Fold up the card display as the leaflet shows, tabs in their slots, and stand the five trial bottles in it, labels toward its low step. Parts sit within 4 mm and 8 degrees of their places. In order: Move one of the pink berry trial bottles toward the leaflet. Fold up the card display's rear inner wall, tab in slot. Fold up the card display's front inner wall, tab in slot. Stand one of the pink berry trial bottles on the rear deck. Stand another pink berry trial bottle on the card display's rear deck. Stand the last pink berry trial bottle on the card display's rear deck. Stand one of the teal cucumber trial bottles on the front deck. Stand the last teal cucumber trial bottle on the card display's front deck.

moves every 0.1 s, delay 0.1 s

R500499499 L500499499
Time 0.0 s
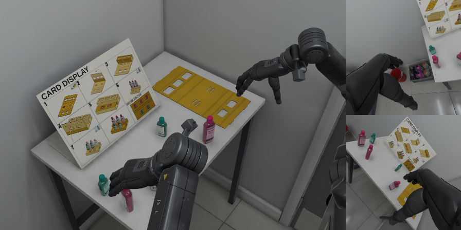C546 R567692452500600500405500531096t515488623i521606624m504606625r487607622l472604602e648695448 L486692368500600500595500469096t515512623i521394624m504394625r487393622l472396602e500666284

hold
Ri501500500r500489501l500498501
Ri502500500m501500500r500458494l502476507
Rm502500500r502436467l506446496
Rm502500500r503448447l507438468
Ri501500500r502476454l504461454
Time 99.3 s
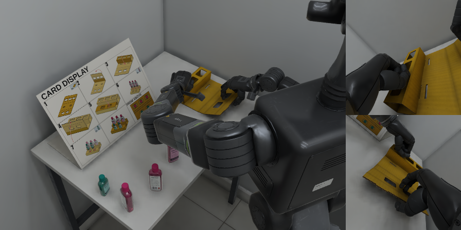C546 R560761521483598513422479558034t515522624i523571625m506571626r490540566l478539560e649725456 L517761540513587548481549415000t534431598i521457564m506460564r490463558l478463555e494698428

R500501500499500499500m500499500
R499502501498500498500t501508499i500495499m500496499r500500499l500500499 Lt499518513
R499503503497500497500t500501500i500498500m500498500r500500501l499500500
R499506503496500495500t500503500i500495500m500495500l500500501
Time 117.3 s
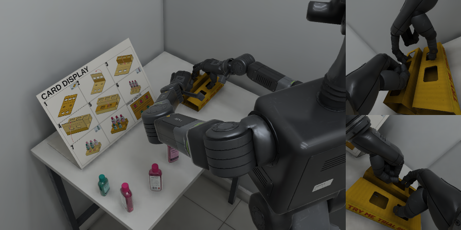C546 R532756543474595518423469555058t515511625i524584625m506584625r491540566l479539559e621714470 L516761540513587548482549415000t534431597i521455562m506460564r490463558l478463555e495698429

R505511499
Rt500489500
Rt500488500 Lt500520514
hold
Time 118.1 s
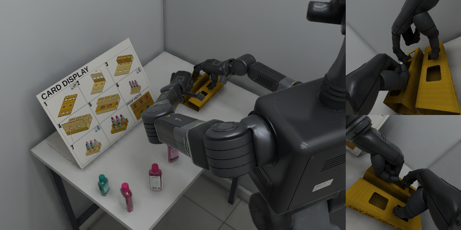C546 R533756542474595518423469555060t515509624i524584625m506584625r491540566l479539559e622715470 L516761540513587548482549415000t534431597i521455562m506460564r490463558l478463555e495698429

Lt499521514
hold
hold
Rt500493499
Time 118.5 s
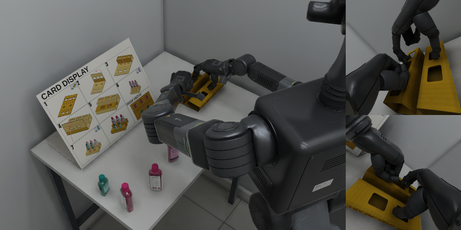C546 R533756542474595518423469555062t515507624i524584625m506584625r491540566l479539559e622715470 L516761540513587548482549415000t534432597i521455562m506460564r490463558l478463555e495698429

hold
hold
Rt500495500
R502510502
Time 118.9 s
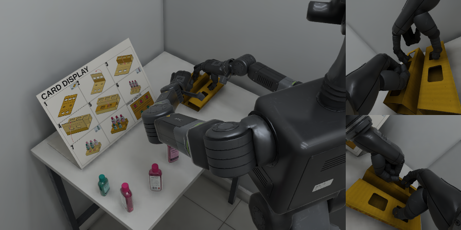C546 R533756542475595518423469555062t515507624i524584625m506584625r491540566l479539559e622715470 L517761540513587548482549415000t534432598i521455562m506460564r490463558l478463555e495698429

hold
R501510502t500496500
Lt500520513
Rt500498500
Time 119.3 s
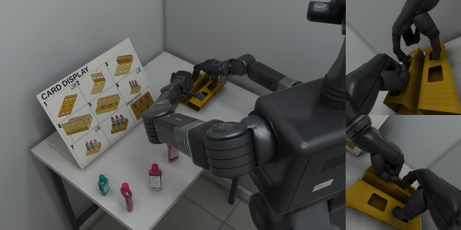C546 R533756543475595518423469556063t515506624i524584625m506584625r491540566l479539559e621714470 L517761540513587548482549415000t534432598i521455562m506460564r490463558l478463555e495698429

Rt499499501
Rt499500501
Rt499501501
hold
R501510502t499502500
R500510502
R500509503t499503500
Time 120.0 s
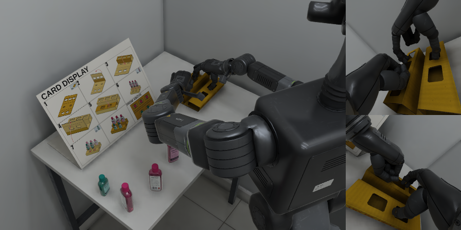C546 R533756543475595518423469556063t515506625i524584625m506584625r491540566l479539559e621714470 L517761540513587548482549415000t534432597i521455562m506460564r490463558l478463555e495698429

R500509503
Rt499503500
R500509502
Rt499503500
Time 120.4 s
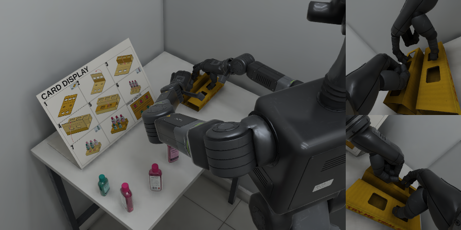C546 R532756543475595518423469556061t516508625i524584625m506584625r491540566l479539559e620714471 L516761540513587547482549415000t534432597i521455562m506460564r490463558l478463555e495698429

hold
Rt498504500 Lt500519513
hold
Rt498504500 L501520499
L501513502
L501506505
L502503507
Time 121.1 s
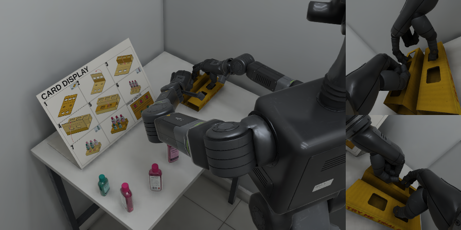C546 R532756543475595518423469556059t514510624i524584625m506584625r491540566l479539559e620714471 L517761540513587547481549415000t534434599i521455561m506460564r490463558l478463555e495698429

R502507500 L502501506i500502502
R502500499t500502500 L501499504t499512507
R503490499 L501493502t499509506
R502475500 L500480497t499505503i500501501
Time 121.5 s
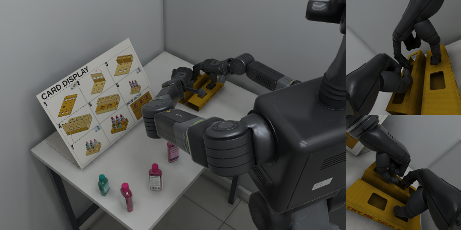C546 R532756543475595517423470556058t514511624i524584625m506584625r491540566l479539559e621714470 L517759542512588547481548415000t534445607i520457563m506460564r490463558l478463555e494695431

R502466499t501498500 L499466490t499501502
R501474497 L496460476t501492496
R501488497 L494465462t501489495
L491475452t501491495
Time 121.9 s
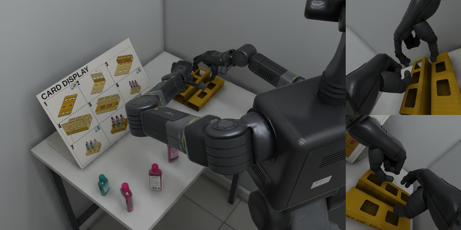C546 R533746544475595518423469556059t515510624i524584625m506584625r491540566l479539559e623714472 L516747537511588547480548415000t534445608i520458563m506460564r490463558l478463555e484690426

Rt500499500 L491483451t500492495
L494492466
L498497485
hold
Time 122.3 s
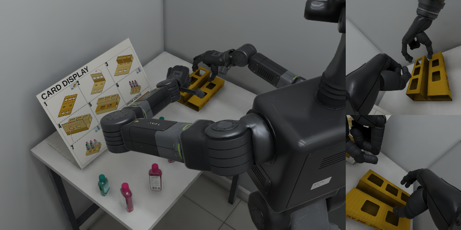C546 R532746543475595518423469556060t515510624i524584625m506584625r491540566l479539559e623713472 L513741521511587548481549415000t534436603i520458564m506460564r490463558l478463555e470688411

hold
hold
hold
R501499498
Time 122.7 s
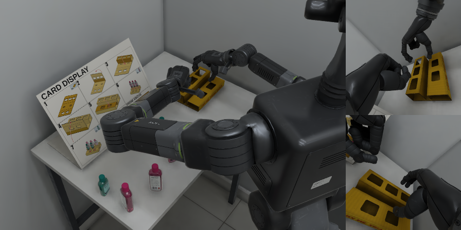C546 R533746544475595518423469556060t515509624i524584625m506584625r491540566l479539559e623713472 L513741521511587547480548415000t534436602i520458564m506460564r490463558l478463555e469687411

R501498497
R502497496
hold
hold
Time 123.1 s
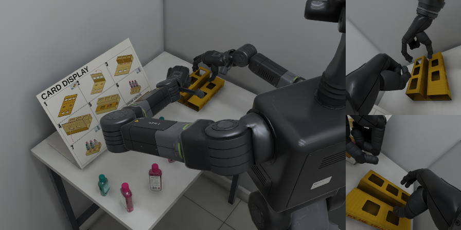C546 R533745543475595518423469556060t515509624i524584625m506584625r491540566l479539559e623714471 L513741521511587547480548415000t534436602i520458564m506460564r490463558l478463555e469687411

hold
Lt500499500i500501501
Lt499507507i499508515m500501507
Lt498527519i500497544m499496531r500499501
Lt489557523i503464560m500473554r500498505l501499501
Lt483563514i506431547m501441553r500499505l501498504
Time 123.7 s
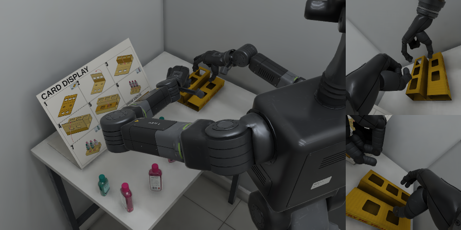C546 R533745543475595518423469556060t515509624i524584625m506584625r491540566l479539559e624714471 L513741521511587547480548415000t534445611i520465579m505462573r490463559l478463555e469687411

Lt484546504i503439519m501444531r500498506l501499504
Lt489527496i501468500
Lt495512497m500481500
Li500496499l500499501
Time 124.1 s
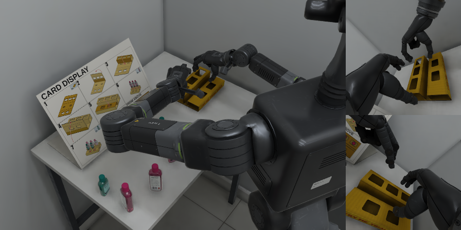C546 R533745543475595518423469556060t515509624i524584625m506584625r491540566l479539559e624714471 L513741521511587547480548415089t517506625i524399625m506405626r490460565l479462558e469687411

Li500496499
R500495495 L501495496t500496501i500505500m500505499
R500484482502499502500e510506495 L500482485498500501500t500490501i500513501m500511499
R499476467504499504500e521510492 L498471471494501501500t500485501i500514500m500511499
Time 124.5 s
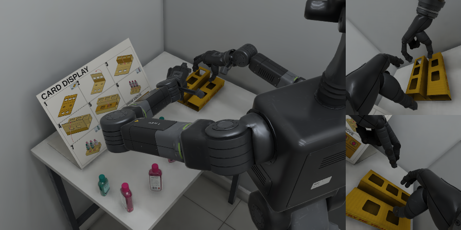C546 R533745542475595518423469556060t515509624i524584625m506584625r491540566l479539559e624714471 L513740521511587547480548415096t515511623i524396625m506396626r490460566l479461559e469687410

R499476453505499506500e524517483 L497472457490502502500t500487500i500511500m500512500
R498481445505499507500e519523474 L497481448487502503500t500489500i500512500m500513500e477448483
R497485443505499508500 L496489444486502504500t500488500i500513500m500512500
R497487444505499508500 L494493443486502504500t500488500i500511500m500512500
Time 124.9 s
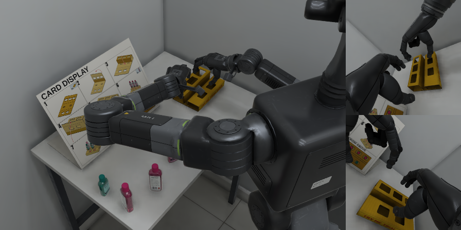C546 R532736526468592523425460552060t515509624i524584625m506584625r491540566l479539559e632721464 L512731506509593537478538410068t515495624i523413625m506412625r490460566l479461559e460671404

R498488444504499507500e510520465 L494496444487502503500t500495500i501500500m500501500
R499488443505499507500e514516469 L493496443487502503500t500501500i500501500m501500500
R502488442506499508500e516515465 L492495443487503504500t500498500i500501500m500503500
R507490445506499509500 L492493444488503504500t500498500m500502500
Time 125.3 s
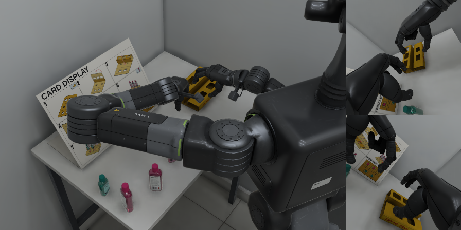C546 R531731503458586529429449548060t515509624i524584625m506584625r491540566l479539559e637729450 L509729482506598520474521406052t515486624i524421625m506419625r490460566l479461559e455658393

R511491450506499511500 L491490445489503503500t500499500i500501500m500501500
R512493459506498510500 L490492447490503503500t500499500m500500501
R508496477504499506500 L491500455492502502500t500495500i500503500m500503500r500500499l500500499e497502460
L494507467494502502500t500498500i500501500m500503500r500500501l501500500e499506472
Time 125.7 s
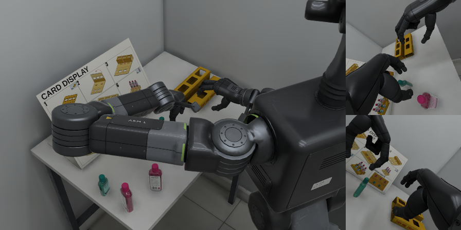C546 R534727483446577536436436542060t515509624i524584625m506584625r490540566l479539559e644735433 L505726460502600506470506405048t515485624i524423625m506421625r490460566l479461559e452650377

L497507483t500496500i500503500r500500499e500503486
L499503496t500501500i500499500r500500501l500500501e500501496
hold
Lt500501500
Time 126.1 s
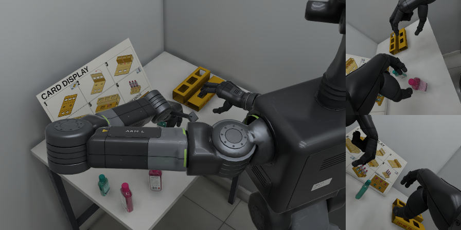C546 R534727482445575536437434541060t515509624i524584625m506584625r491540566l479539559e645735430 L503728451500600501468501405042t515482624i524425625m506424625r490460566l479461559e452652369

hold
hold
hold
R500500501 L501499502
hold
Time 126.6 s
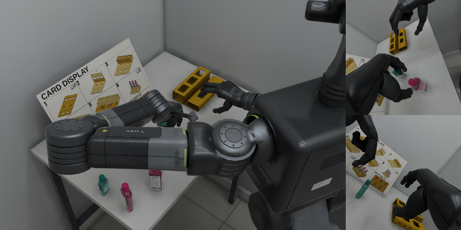C546 R534727482445575536437434542060t515509624i524584625m506584625r491540566l479539559e645735431 L503728451500600501468501405044t515483624i524424625m506424625r490460566l478461560e452652369

R501500502
R501500501
hold
hold
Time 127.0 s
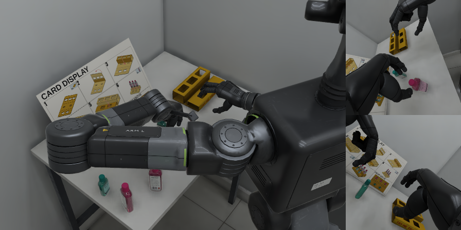C546 R534727482445575536437434542060t515509624i524584625m506584625r491540566l479539559e645735431 L503728451500600501468501405044t515483624i524424625m506424625r490460566l478461560e452652369

L501506500
L501516501
L501522501
L501523501
L501518501
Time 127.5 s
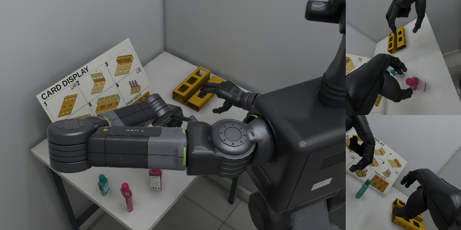C546 R534727482445575536437434542060t515509624i524584625m506584625r491540566l479539559e645735431 L504734451500600500468500405044t515483624i524424625m506424625r490460566l478461560e452654371

L501512500
L501505500
L501502500
hold
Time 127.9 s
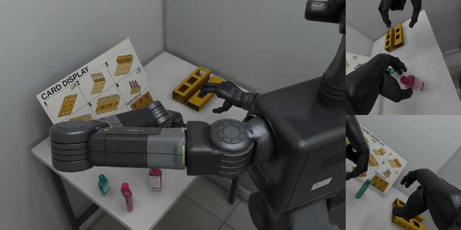C546 R534727482445575536437434542060t515509624i524584625m506584625r491540566l479539559e645735431 L504740451500600500468500405044t515483624i524424625m506424625r490460566l478461560e452657373

Lt500499500i500501500m500501500
Lt500495500i500505500m500505500
hold
Lt500495500i500505500m500505500
Lt500496500i500505500m500505500
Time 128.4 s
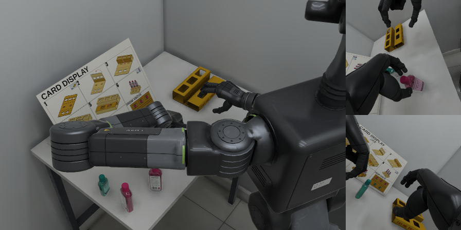C546 R534727482445575536437434542060t515509624i524584625m506584625r490540566l479539559e645735431 L504740451500600501468501405037t515479625i524428625m506428625r490460566l478461560e452657373

Lt500496500i500505500m500505500
Lt500496500i500505500m500505500
Lt500495500i500505500m500505500
Lt500495500i500505500m500505500
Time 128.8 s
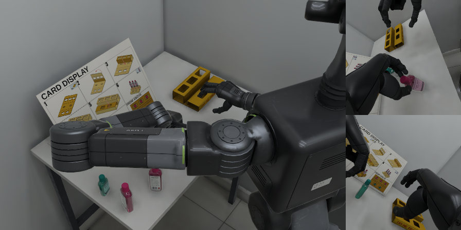C546 R534727482445575536437434542060t515509624i524584625m506584625r491540566l479539559e645735431 L504740451500600501468501405027t515475625i524433625m506433625r490460566l478461560e452657373

Lt500495500i500505500m500505500
Lt500495500i500505500m500505500
Lt499500500i500505500m500501500
hold
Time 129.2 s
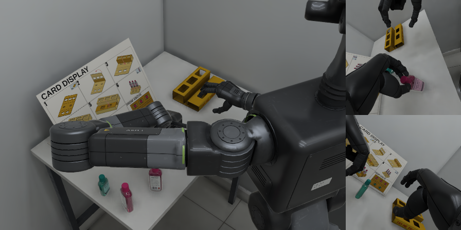C546 R534727482445575536437434542060t515509624i524584625m506584625r491540566l479539559e645735431 L504740451500600501468501405017t515470625i524439626m506438626r490460566l478461560e452657373

Lt500494498i500502499m500503498r500500499l501500499
Lt501488497i499502499m500505498r500500497l501500497
hold
Lt501490498i499503499r500500497
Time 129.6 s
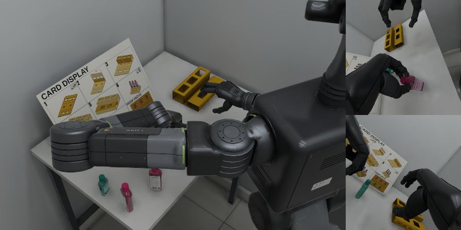C546 R534727482445575536437434542060t515509624i524584625m506584625r491540566l479539559e645735431 L504740451500600501468501405016t515470624i524440626m506439625r490460565l479461559e452657373

Lt501491498i499504498r500500497l501500497
Lr500500497
Lr500500497
Lr500500497l500500498
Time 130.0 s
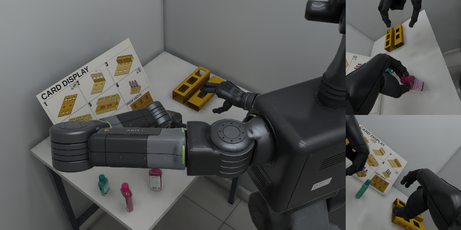C546 R534727482445575536437434542060t515509624i524584625m506584625r491540566l479539559e645735431 L504740451500600501468501405015t515469625i523440625m506438625r490460561l479461555e452657373

Lt501490497m500505498l500500498
Li499505499r500499497l500500498 B501499498
Lm500506498l500499498 B504497489
B509492473
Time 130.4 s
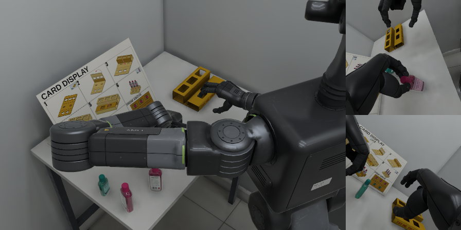C546 R535727482445575537437434542060t515509624i524584625m506584625r491540566l479539559e645735431 L504740452500600501468501405015t516469624i523440625m507438625r491460558l479461553e452657374

Lr499499499 B514487456
Lt501490497i499507498m499507497l500499499 B518484444
Lr499499499 B521481436
Lr500498499 B522480433
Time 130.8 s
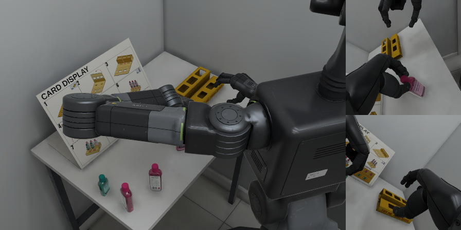C546 R551727497451575544444434550060t515509624i524584625m506584625r491540566l479539559e652735430 L516739471500600500455500411015t516468624i524439626m506438626r490459557l479459551e453657397

Ll500499500 B521481436
Lm500508497 B518483444
B514487456
B509492471
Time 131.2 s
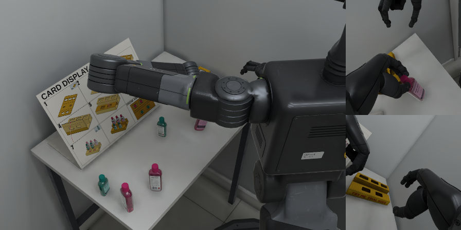C546 R575728513460575552454434560060t515509624i524584625m506584625r491540566l479539559e663735428 L536740494500600500439500421015t516468624i524439626m506438626r490457556l478458551e461657433

Lt500492498 B504497488
Lt499494499i499506498m500506497
hold
Lt500493499
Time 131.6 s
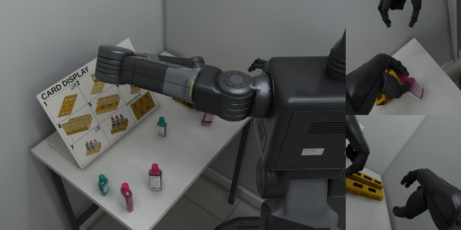C546 R580727515462575553456434561060t515509624i524584625m506584625r491540566l479539559e666735427 L541739497500600500437500423015t516469624i524439626m506439626r490457556l478458551e464657443

Lt500490498
Lt500489498i499506498
Lt500489497m500506497
Lm500507497
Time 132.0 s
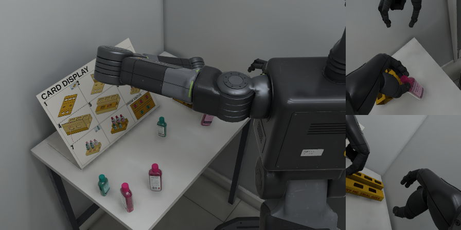C546 R580727515462575554456434561060t515509624i524584625m506584625r490540566l479539559e666735427 L540739497500600500437500423015t516469624i524440626m506439626r490457556l478458551e464657442

hold
hold
L499483505500497500500
L499469512500493500500
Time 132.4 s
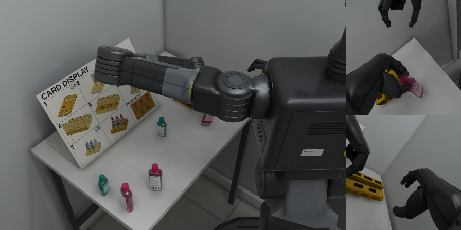C546 R580727515462575554456434561060t515509624i524584625m506584625r491540566l479539559e666735427 L540739497500600500437500422015t516468624i524440626m507439626r490457556l478458551e464657442

L503470525500487500500
L507482536500483500500
L509486548500481500500e518494535
L507484556500481500500e522491538
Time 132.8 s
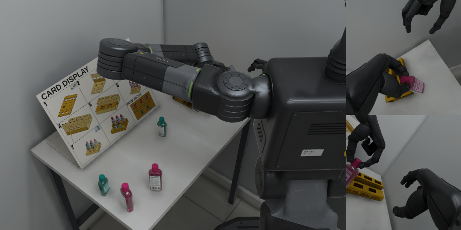C546 R580727515462575554456434561060t515509624i524584625m506584625r491540566l479539559e666735427 L541730508500600500452500412015t516469624i524440625m507439625r490457556l478458551e466654446

L503481559500482501500e522490535
L498482558500483501500e521492530
L493484557501483500500e522492527
L488488557501483500500
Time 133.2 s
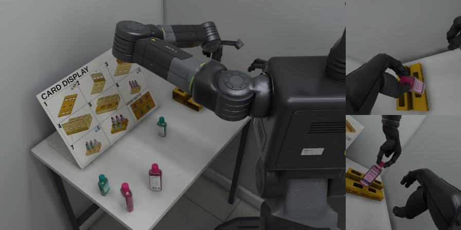C546 R580727515462575553456434561060t515509624i524584625m506584625r491540566l479539559e666735427 L541723531500600499475499403015t516469624i524440625m507439625r490457556l478458551e474651460

L484493557501482500500
L482497553501482500500
L483505544500483501500
L486511532500486501500e520505518
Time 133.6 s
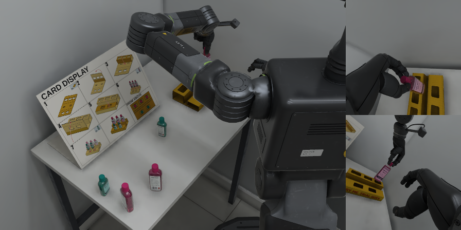C546 R580727515462575553456434561060t515509624i524584625m506584625r491540566l479539559e665736428 L534721554501600500500500400015t516469624i524440625m507439625r490457556l478458551e483650470

L492508517501492501500e511504510
L497503506e504503504
L500499499501499500500e500501500
L501498498
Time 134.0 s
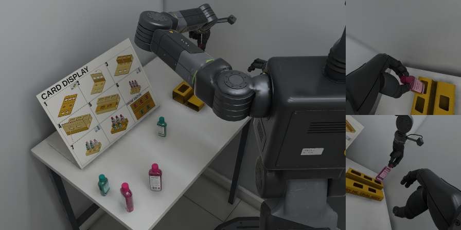C546 R580728515462575553456434561060t515509624i524584625m506584625r491540566l479539559e666735427 L531724561500600500510500401015t516469624i524440625m507439625r490457556l478458551e489652475

hold
hold
hold
hold
L501498498
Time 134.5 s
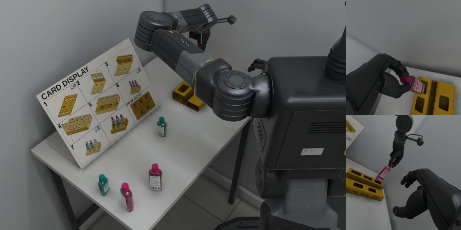C546 R580728515462575553456434561060t515509624i524584625m506584625r491540566l479539559e666735427 L531724561500600500511500401015t516469624i524440625m507439625r490457556l478458551e489652475

hold
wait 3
L502500499
L503503498500501500500
L503505498
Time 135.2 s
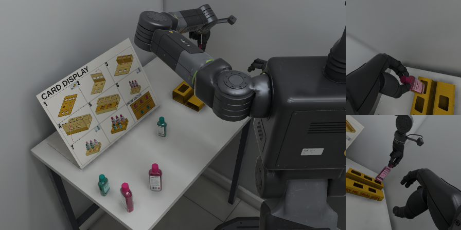C546 R580727515462575553456434561060t515509624i524584625m506584625r491540566l479539559e666735427 L531725560500600500511500401015t516469624i524440625m507439625r490457556l478458551e488652475

L502505498
L501504499
L501504499
L501504499
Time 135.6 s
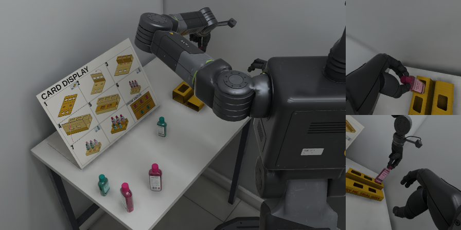C546 R580727515462575553456434561060t515509624i524584625m506584625r491540566l479539559e666735427 L532727560500600500510500401015t516469624i524440625m507439625r490457556l478458551e489654475

L501504499
L501498499
hold
hold
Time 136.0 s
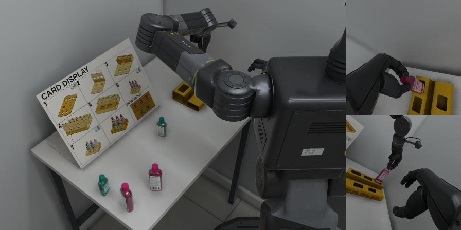C546 R580727515462575553456434561060t515509624i524584625m506584625r491540566l479539559e666735427 L532728560500600500510500401015t516469624i524440625m507439625r490457556l478458551e489654476

hold
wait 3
L500493499
L500489499
L501490499
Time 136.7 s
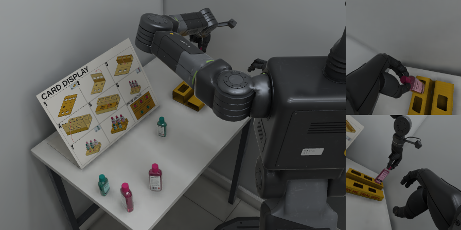C546 R580727515462575553456434561060t515509624i524584625m506584625r491540566l479539559e666735427 L532728560500600500510500401015t516469624i524440625m507439625r490457556l478458551e489654475

hold
hold
hold
hold
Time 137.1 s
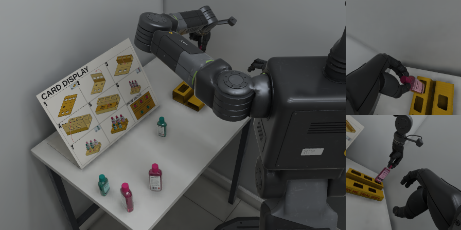C546 R580727515462575553456434561060t515509624i524584625m506584625r491540566l479539559e666735427 L531726560500600500510500401015t516469624i524440625m507439625r490457556l478458551e488653475

hold
L502499501
L503499503500501501500
L504500504
L504501503
